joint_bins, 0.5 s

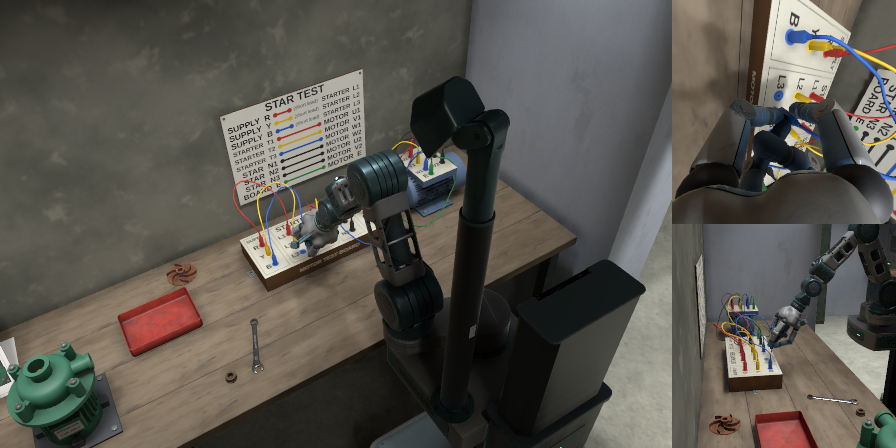R joints -71 73 19 127 -5 0 31, 572 173 882, 57 7 -82, 72 -53 45, 0, tips 0 -14 154, 23 0 160, 0 -24 98, 0 0 147. Torso joints 564. Base. Camera -532 624 2006, 67 -32 -67, -49 -87 -7

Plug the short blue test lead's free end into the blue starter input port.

136 123 145 119 118 120 131 0 128 128 128 128 128 128 128 128 128 128 128 128 128 128 128 128
